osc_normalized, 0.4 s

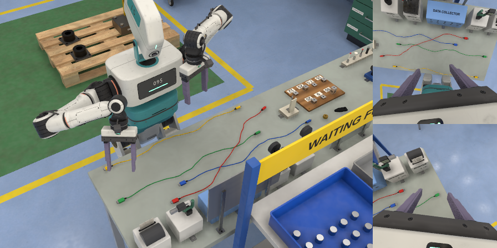R 420 -346 217, 33 -26 -91, -61 -79 0, 83. L 371 49 355, 6 1 -100, 22 -97 0, 96. Base. Camera 1342 -674 1412, -58 40 -71, 58 82 -1

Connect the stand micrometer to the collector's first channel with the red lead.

[0.230, 0.279, -0.265, 0.004, 0.004, -0.452, 0.33, -0.007, 0.501, -0.327, 0.041, -0.097, 0.437, 0.06, 0.000, 0.000, 0.000]
